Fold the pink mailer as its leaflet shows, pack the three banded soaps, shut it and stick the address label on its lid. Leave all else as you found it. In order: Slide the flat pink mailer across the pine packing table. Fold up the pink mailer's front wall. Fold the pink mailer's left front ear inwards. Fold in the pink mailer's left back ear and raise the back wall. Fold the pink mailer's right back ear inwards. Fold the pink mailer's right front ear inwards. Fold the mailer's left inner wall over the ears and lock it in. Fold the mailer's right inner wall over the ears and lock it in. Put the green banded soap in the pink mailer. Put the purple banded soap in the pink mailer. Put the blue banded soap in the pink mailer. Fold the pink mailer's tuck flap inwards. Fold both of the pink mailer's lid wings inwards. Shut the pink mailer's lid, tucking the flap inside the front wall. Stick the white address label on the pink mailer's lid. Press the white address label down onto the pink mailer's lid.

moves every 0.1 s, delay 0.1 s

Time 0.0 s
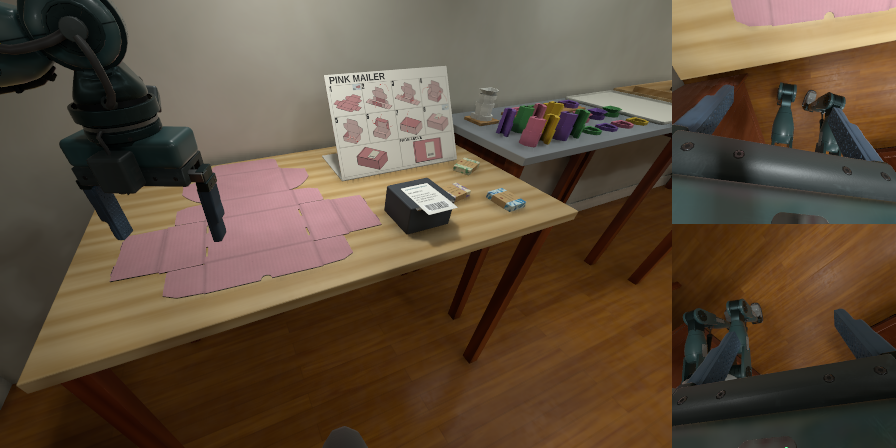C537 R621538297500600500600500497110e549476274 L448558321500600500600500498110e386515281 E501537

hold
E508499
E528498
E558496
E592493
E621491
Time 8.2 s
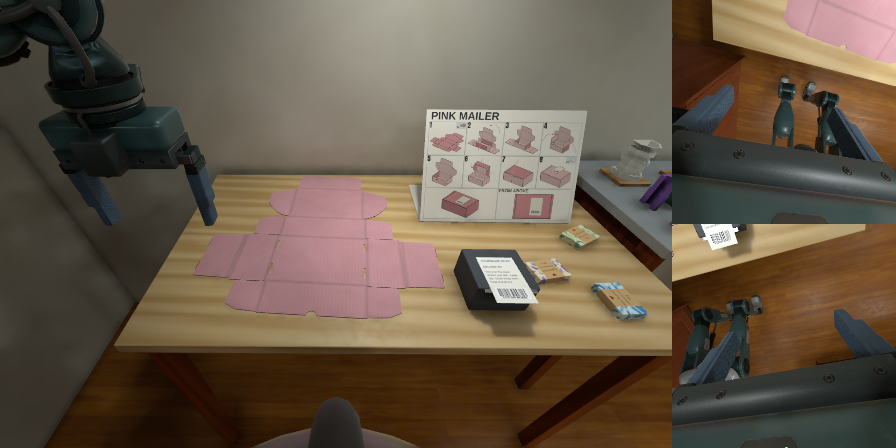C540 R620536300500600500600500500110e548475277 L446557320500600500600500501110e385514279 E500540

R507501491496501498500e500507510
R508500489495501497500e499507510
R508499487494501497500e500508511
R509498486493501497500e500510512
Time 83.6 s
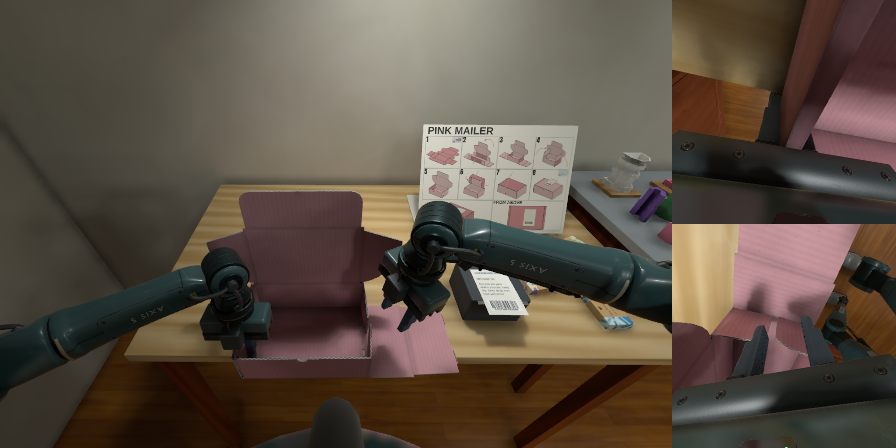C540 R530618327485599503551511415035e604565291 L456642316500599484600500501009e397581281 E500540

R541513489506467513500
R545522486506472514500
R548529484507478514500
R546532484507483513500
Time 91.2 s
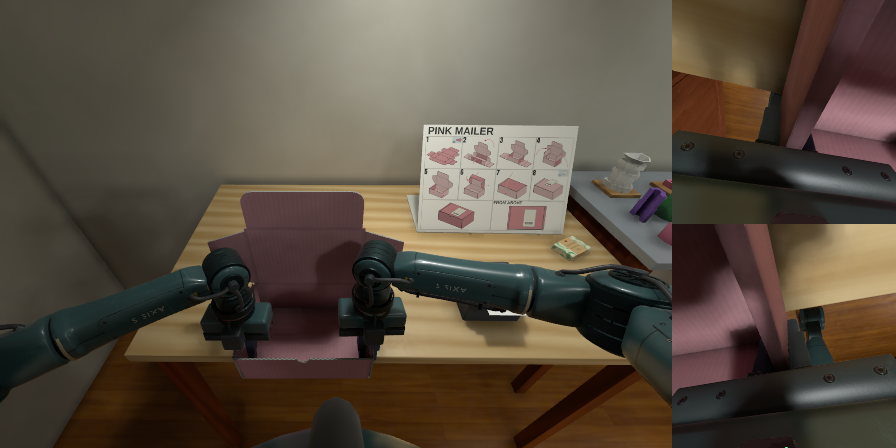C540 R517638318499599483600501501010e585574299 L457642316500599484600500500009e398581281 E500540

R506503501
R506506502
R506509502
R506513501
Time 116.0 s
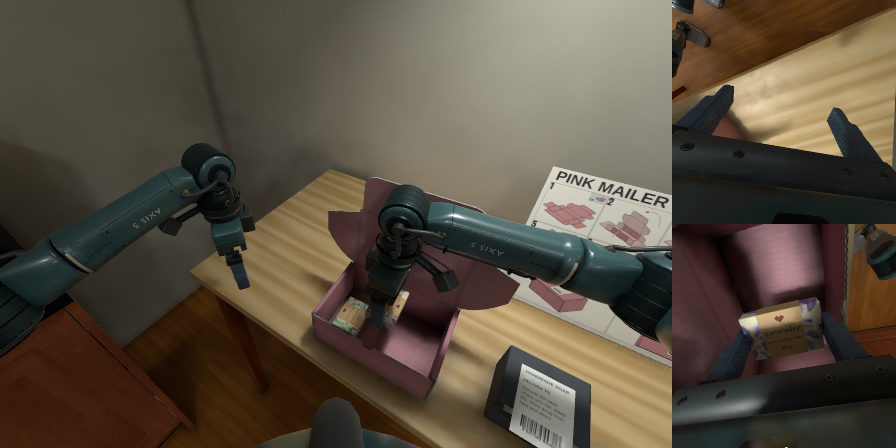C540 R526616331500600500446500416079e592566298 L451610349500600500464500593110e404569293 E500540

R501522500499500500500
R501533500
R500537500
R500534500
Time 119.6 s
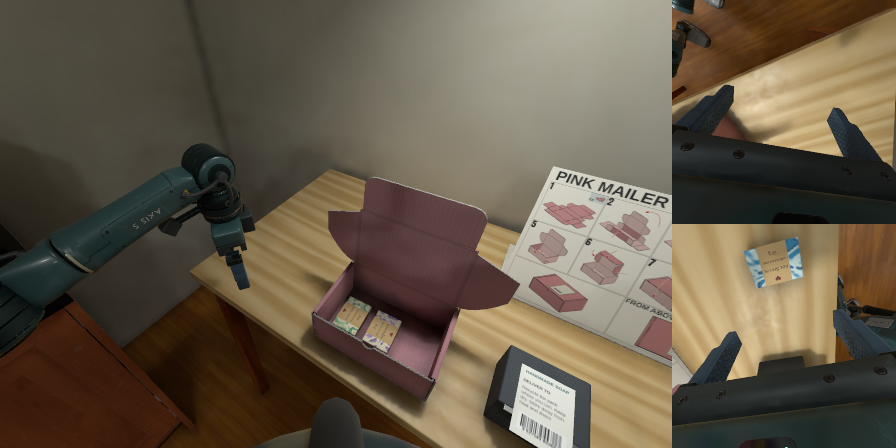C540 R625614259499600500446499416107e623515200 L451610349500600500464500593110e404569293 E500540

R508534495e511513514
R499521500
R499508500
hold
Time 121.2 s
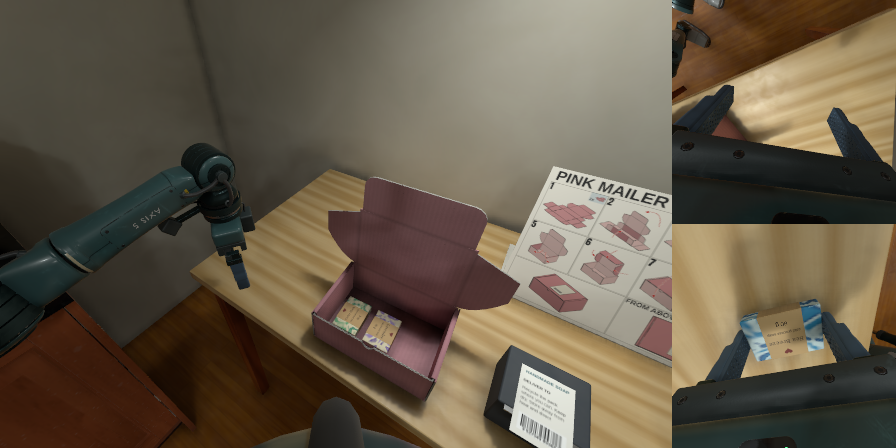C540 R636640253500600499447499415080e631524211 L451610349500600500464500593110e404569293 E500540

R500486500
R500470500e490486480
R500454500e483480470
R497446503
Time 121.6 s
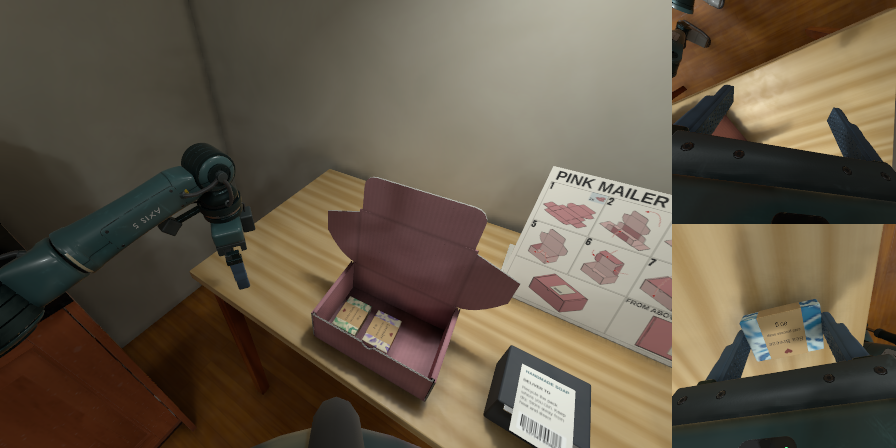C540 R636635253500600499447499415079e629522207 L451610349500600500464500593110e403569293 E500540

R486447510
R473456518
R460474526
R451489532
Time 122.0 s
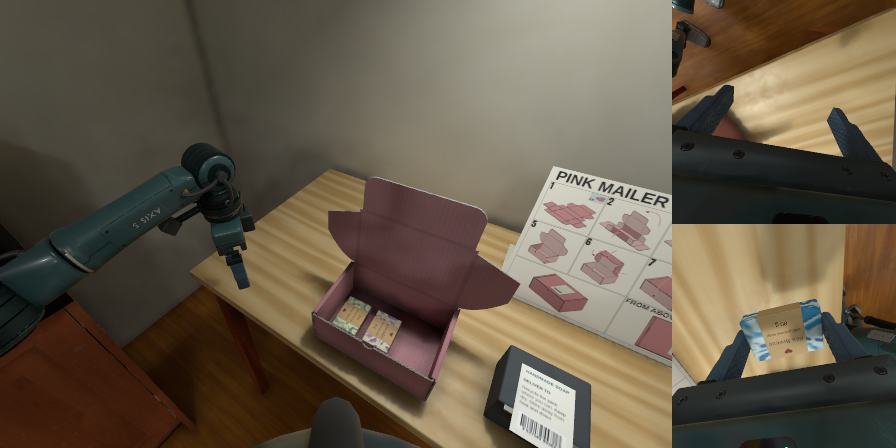C540 R630613257500600500447500415079e622513199 L451610349500600500464500593110e404569294 E500540

R447498534500500500500e520519527
R447500534
R448500535
R448500534500500500500
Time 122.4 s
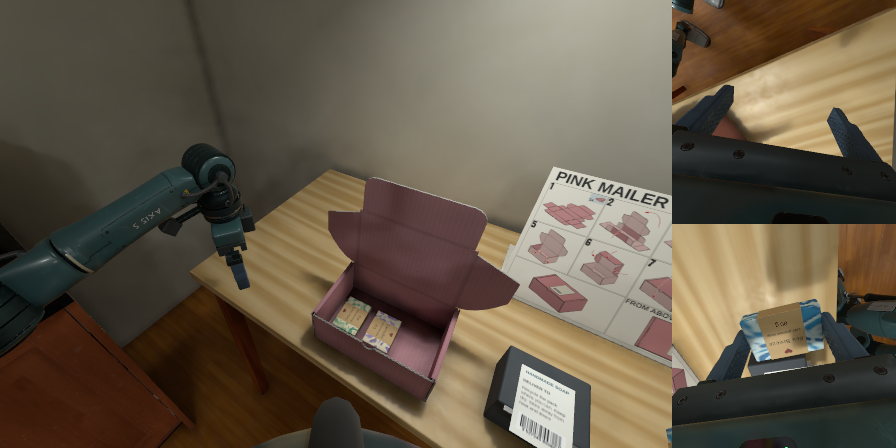C540 R609611271500600499446500416079e629520209 L451610349500600500464500593110e404569293 E500540

R448499534
R448499534
R448499535
R448500536
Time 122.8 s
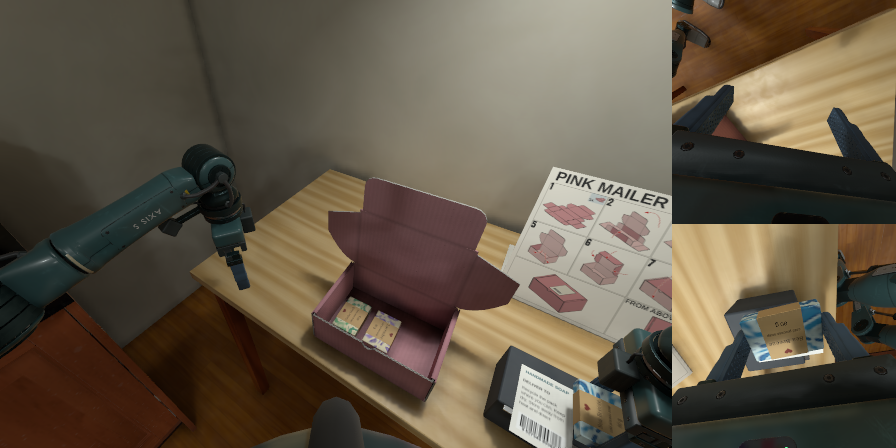C540 R587611285500600499446499416079e635536232 L451611349500600500464500593110e404569293 E500540

R448500536501500499500
R448500536
R449499538e466530566
R450500539
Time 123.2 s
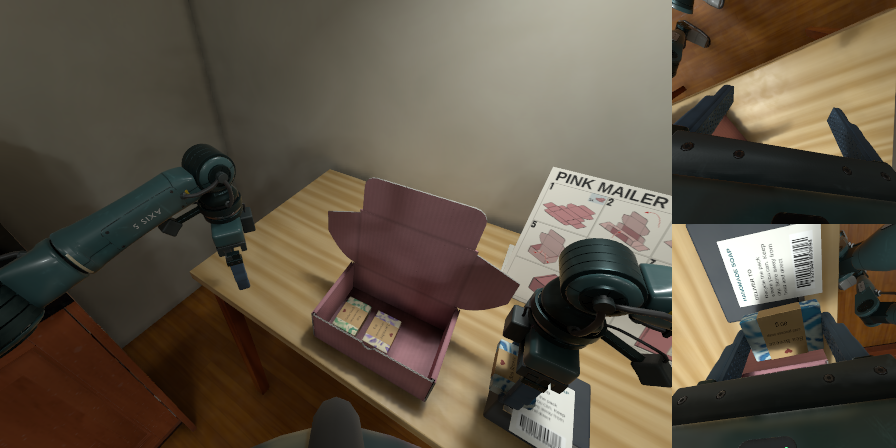C540 R563611302501600499446500416079e625559268 L451610349500600500464500593110e404569293 E500540

R452500540
R456503539
R468509530
R480514518
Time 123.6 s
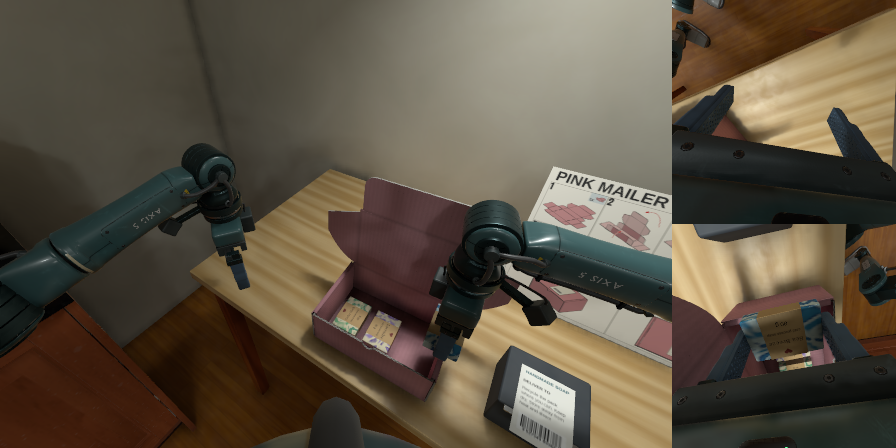C540 R546612317500600499446499416079e612564284 L451610349500600500464500593110e404569293 E500540

R491511508
hold
hold
hold
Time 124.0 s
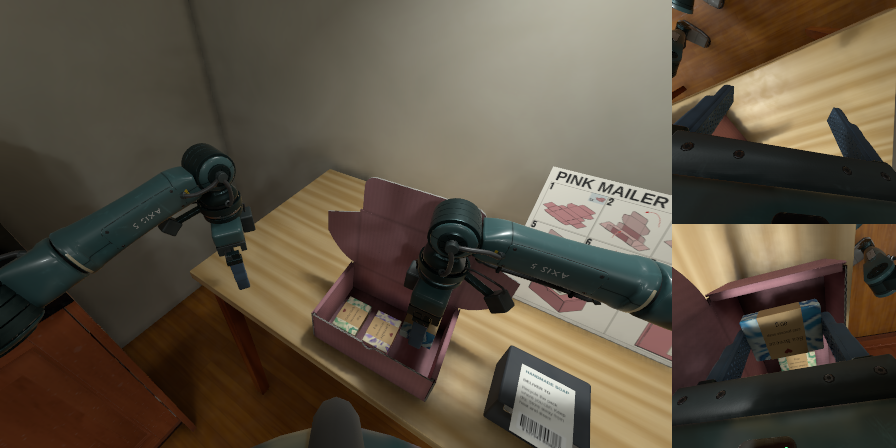C540 R541616322500600500446500416079e606566288 L451610349500600500464500593110e404569293 E500540

hold
R500511500
R500523500
R500534500
R500537500
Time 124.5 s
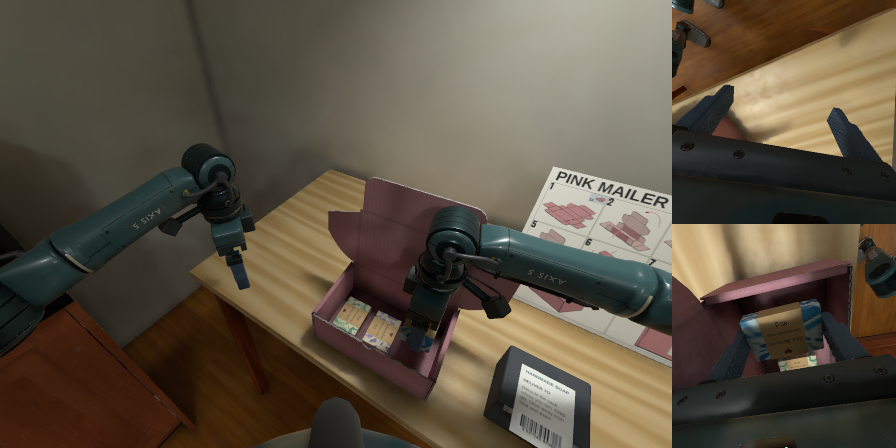C540 R541620322500600499446500416079e606568288 L451610349500600500464500593110e404569293 E500540

R499534499
R499528500501500501500
R500523500
R500521499500500500511
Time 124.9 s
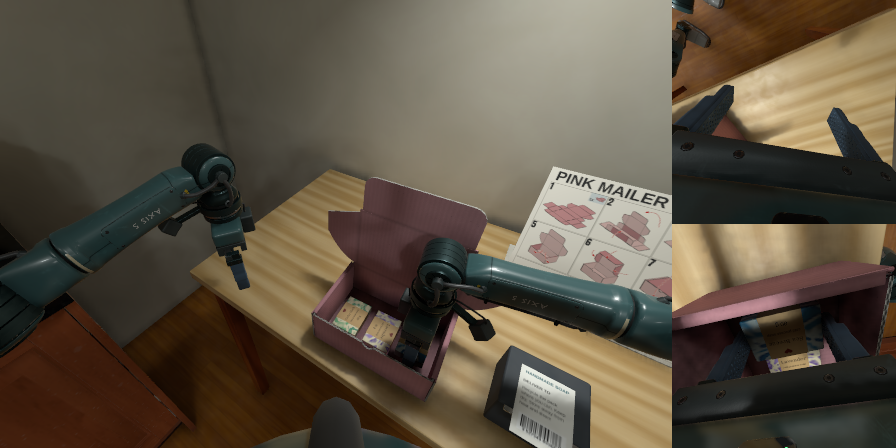C540 R541634322500600500446500416079e605573286 L451610349500600500464500593110e404569293 E500540

R500513500
hold
hold
R500497500
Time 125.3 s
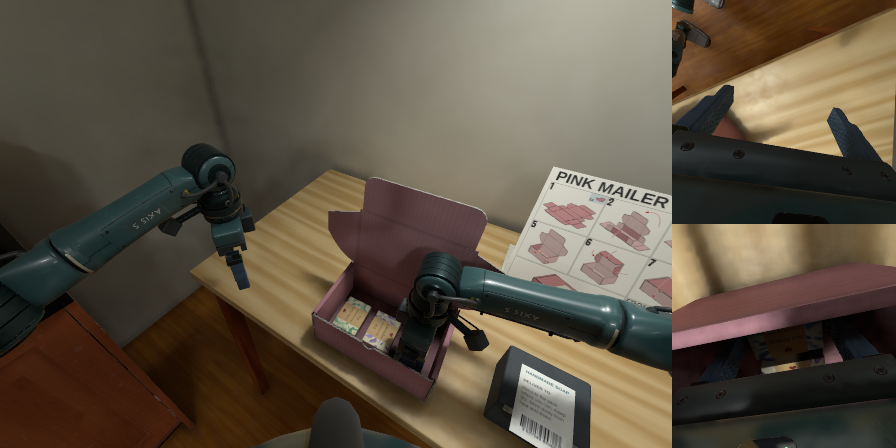C540 R541640322500600500446500416090e604576285 L451610349500600500464500593110e404569293 E500540

R500486500
R500471500
R501455500
R503446500500500500469
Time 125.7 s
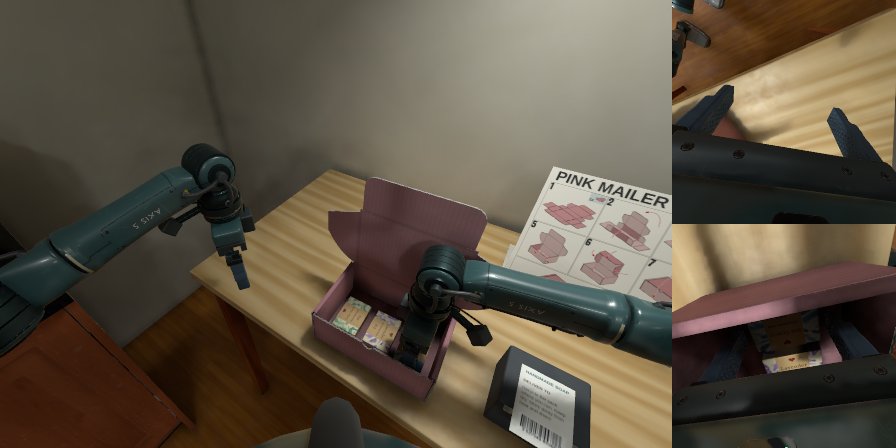C540 R541632322500600500446500416090e606572286 L451610349500600500464500593110e404569293 E500540

R510448494
R520458485
R534476474
R545492466
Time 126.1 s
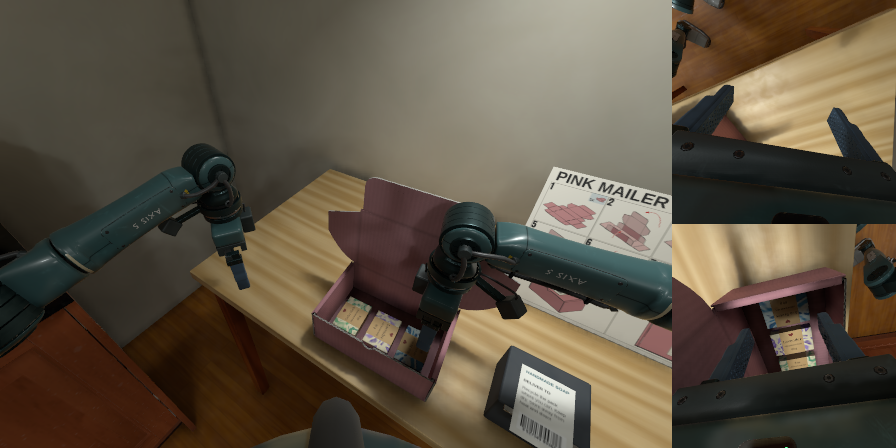C540 R546612318500600500446500416066e614563282 L451610349500600500464500593110e404569293 E500540

R550500463
R551501462
R550501462
R550500462
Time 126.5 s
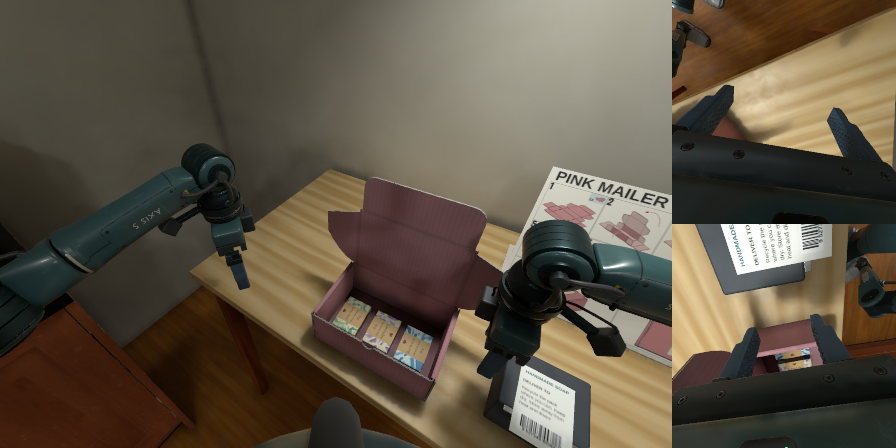C540 R564611304500600500446500416059e627557264 L451610349500600500464500593110e404569293 E500540

R550500462499501500500
R544500466
R514499488
R481498513
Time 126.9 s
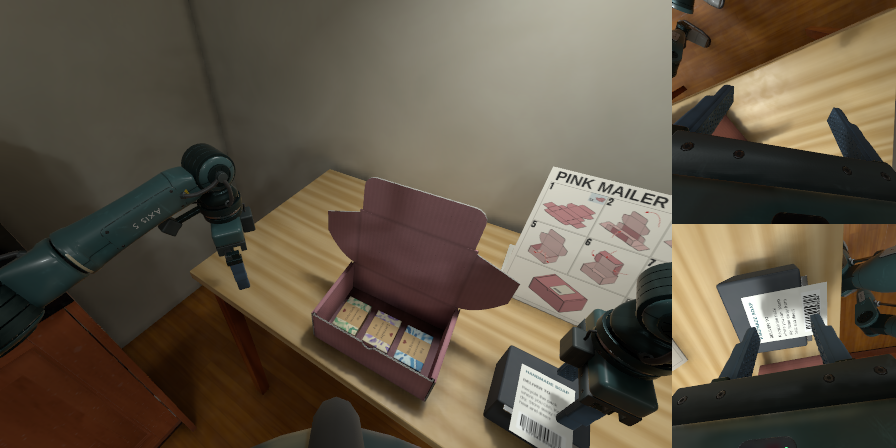C540 R584611289500600500446500416059e635540237 L451610349500600500464500593110e404569294 E500540

R459498531
R451498536e482540568
R449497537
R449497537
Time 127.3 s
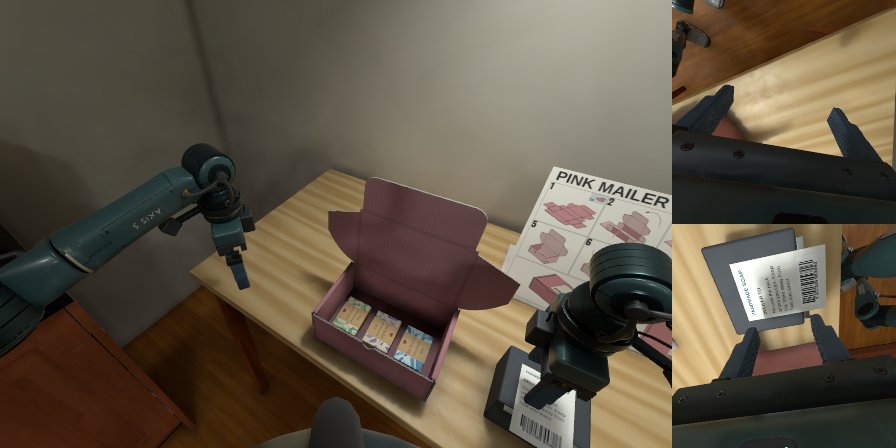C540 R569610300500600499445499416059e629555262 L451610349500600500464500593110e404569293 E500540

R449498536501500500500
R451499535
R459498529
R469499522
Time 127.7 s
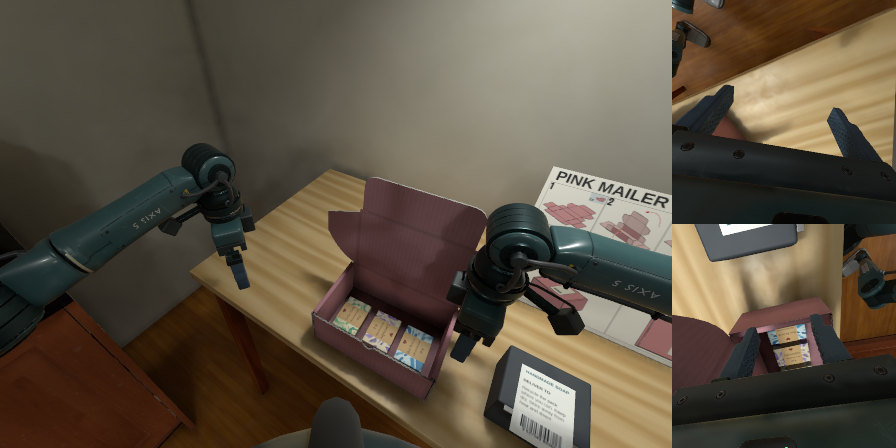C540 R550610313500600500445500416059e616562280 L451610349500600500464500593110e404569293 E500540

R483499512
hold
hold
R500500500500499500500
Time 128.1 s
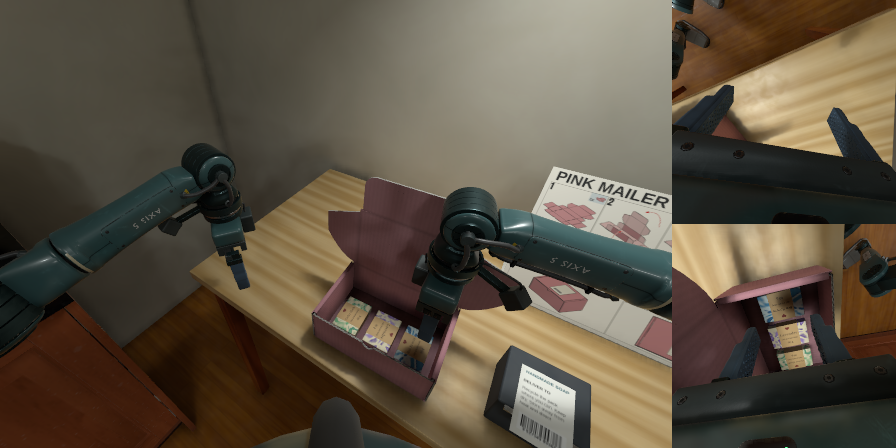C540 R542609319500600500445500416059e608564288 L451610349500600500464500593110e404569293 E500540

hold
hold
hold
B499503494
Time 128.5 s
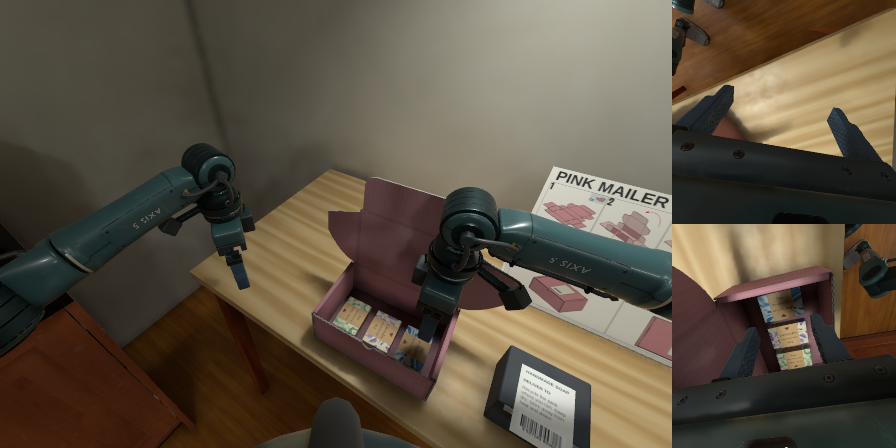C540 R542609319500600500446500416059e608564288 L451610349500600500464500593110e404569293 E500540

B498509484
B496515473
B495521463
B494526453
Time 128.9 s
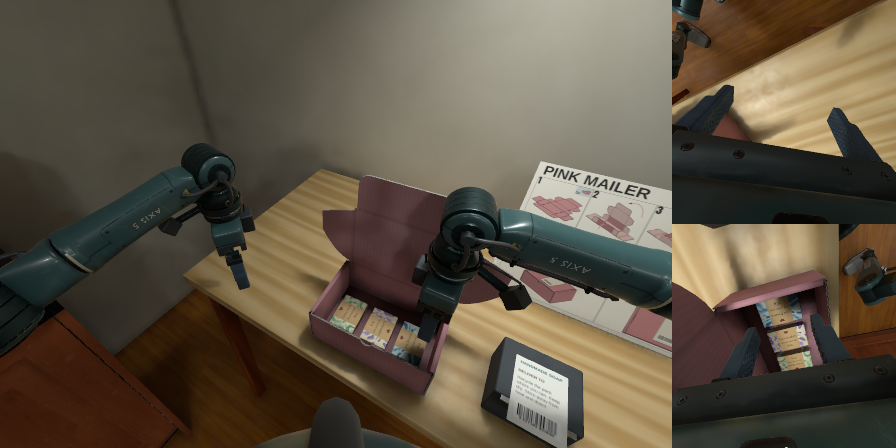C540 R542609319500600500446500416059e608564289 L451610349500600500464500593110e404569292 E500540

B493530445
B492534439
B492536435
B492538432
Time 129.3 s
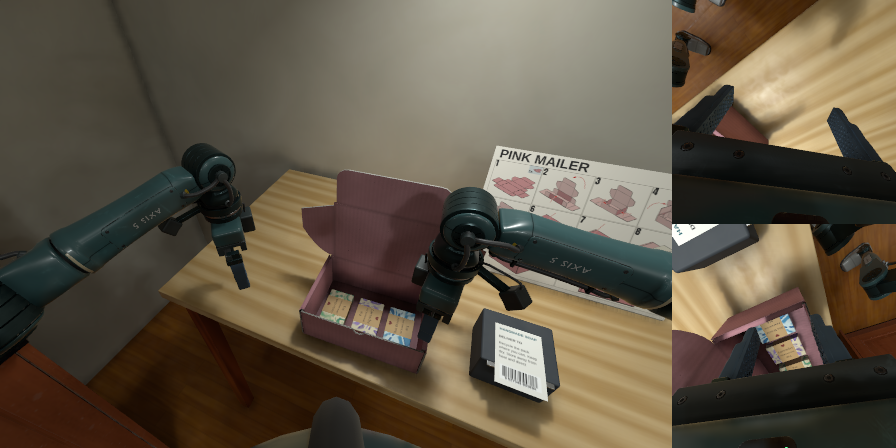C540 R542609319500600500446500416059e609564291 L451610349500600500464500593110e404569292 E500540

B492537432
B492536434
B492534438
B493531443
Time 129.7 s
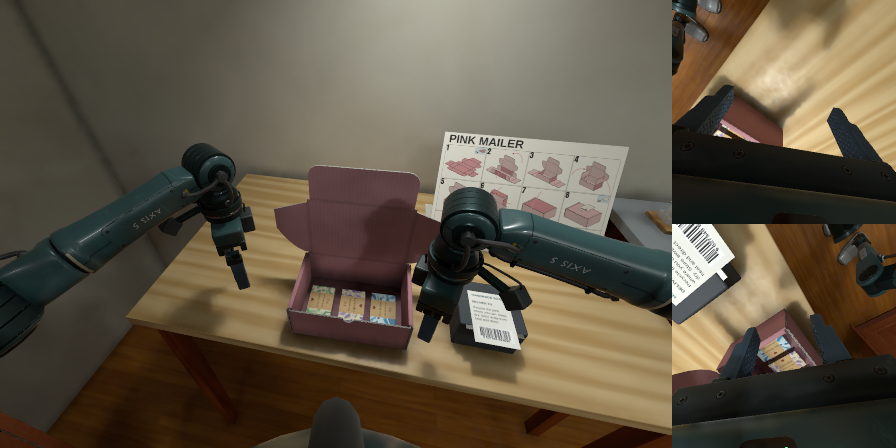C540 R542609319500600500446500416059e609564291 L451610349500600500464500593110e404569292 E500540

B494527450
B495522459
B496517470
B497510481
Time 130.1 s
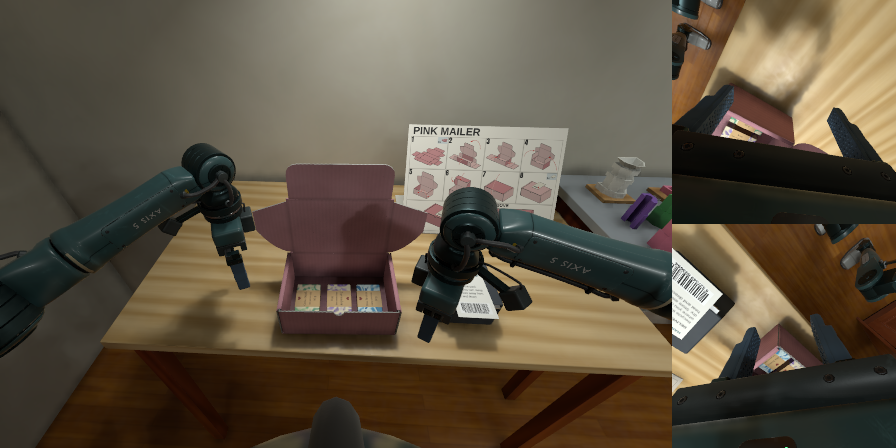C540 R542609319500600500446500416059e609564289 L451610349500600500464500593110e404569293 E500540

hold
hold
hold
hold
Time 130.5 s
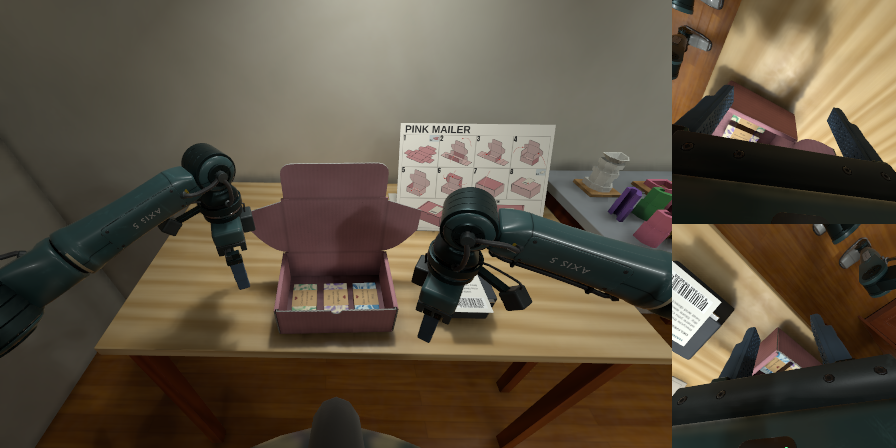C540 R542609319500600500446500416059e608564288 L451610349500600500464500593110e403569293 E500540

hold
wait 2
R500499500 L500499500
Re500503501 Le500503501
Re500506502 Le500506502
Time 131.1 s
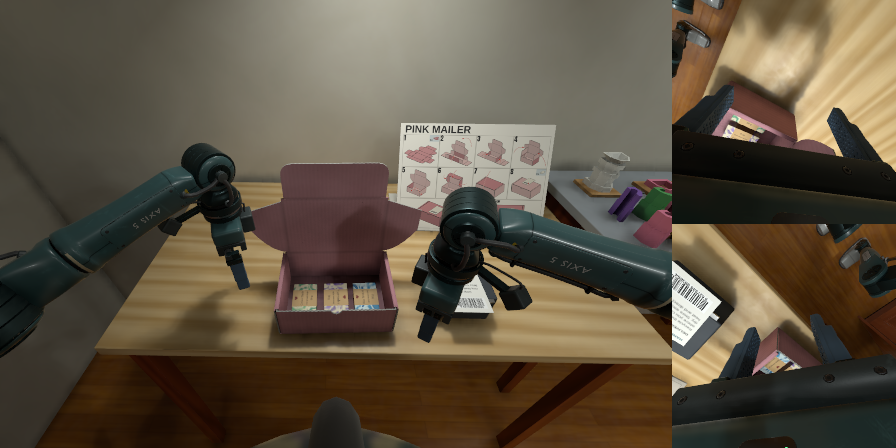C540 R542609319500600500446500416059e608564288 L451610349500600500464500593110e404569293 E500540

Re500509503 Le500509503
Re500510503 Le500510503
R500500500e499510503 Le500510503
Re499508503 L500500500e500508503
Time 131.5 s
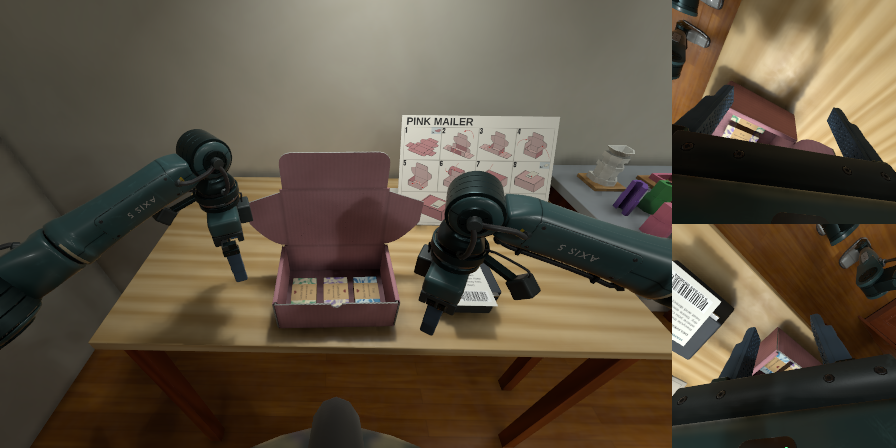C540 R542603319500600500446500416059e608561289 L451604349500600500464500593110e404566294 E500540

R500501500e499506502 Le500506502
Re500504501
hold
hold
